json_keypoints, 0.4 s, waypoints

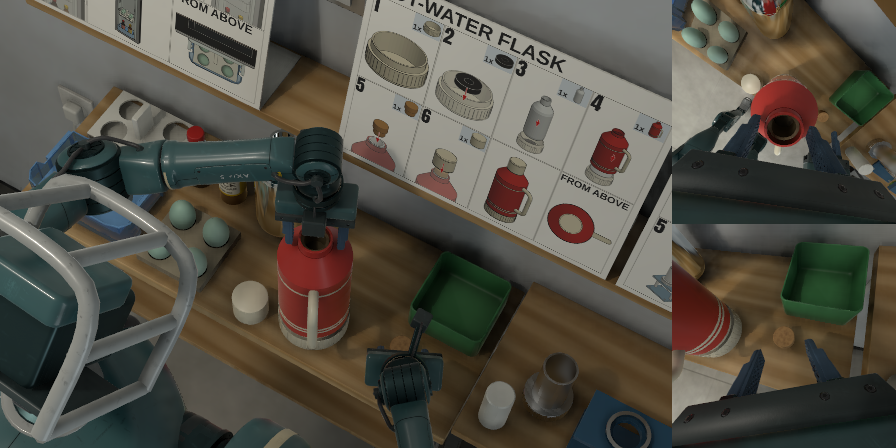R 479 -202 80, 55 25 -80, 43 -90 2, 57. L 498 -32 264, 0 1 -100, 41 -91 -1, 64. Base. Camera -223 -440 1665, 46 24 -85, 50 -87 3
{"right": {"points": [413.1, -231.6, 176.1, 462.3, -167.1, 79.6, 495.6, -236.8, 81.0]}, "left": {"points": [497.6, -33.3, 384.0, 515.1, -70.5, 263.6, 480.6, 6.6, 264.4]}, "base": [0.0, 0.0, 0.000]}

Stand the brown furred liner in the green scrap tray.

{"right": {"points": [413.1, -231.7, 175.4, 462.0, -167.1, 78.9, 495.7, -236.5, 80.4]}, "left": {"points": [497.2, -33.4, 382.8, 485.0, -72.6, 262.4, 509.4, 8.2, 263.2]}, "base": [1.0, -0.7, 0.000]}
